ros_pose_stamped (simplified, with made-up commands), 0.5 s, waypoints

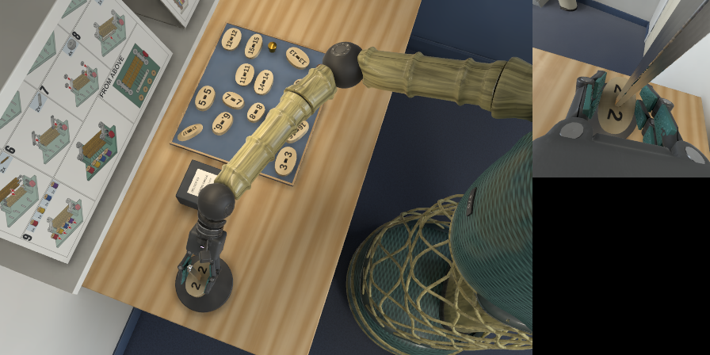R 740 306 134, 4 71 -70, 100 -5 0, 58. Base. Camera 527 401 1369, 10 -31 -95, -95 -30 0
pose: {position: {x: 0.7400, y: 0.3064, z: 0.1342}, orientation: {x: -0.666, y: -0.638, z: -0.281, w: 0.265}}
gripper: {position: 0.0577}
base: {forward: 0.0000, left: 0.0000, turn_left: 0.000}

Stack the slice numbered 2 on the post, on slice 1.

pose: {position: {x: 0.7411, y: 0.3067, z: 0.1029}, orientation: {x: -0.667, y: -0.637, z: -0.282, w: 0.264}}
gripper: {position: 0.0492}
base: {forward: 0.0002, left: 0.0000, turn_left: -0.001}
